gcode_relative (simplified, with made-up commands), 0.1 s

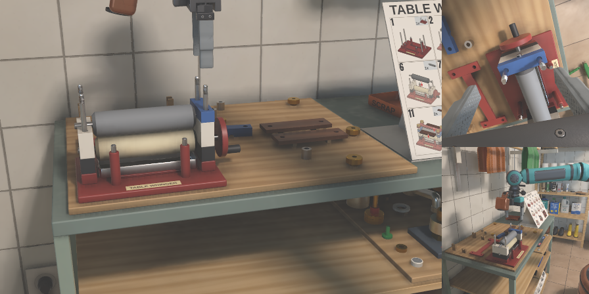R 762 302 967, -1 0 -100, -98 22 1, 92. Camera -106 592 1149, 88 -32 -35, -35 -94 -1

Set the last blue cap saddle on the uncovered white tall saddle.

G91 G1 X5.8 Y-4.9 Z0.8 A0.0 B0.0 C-4.3 S93.9
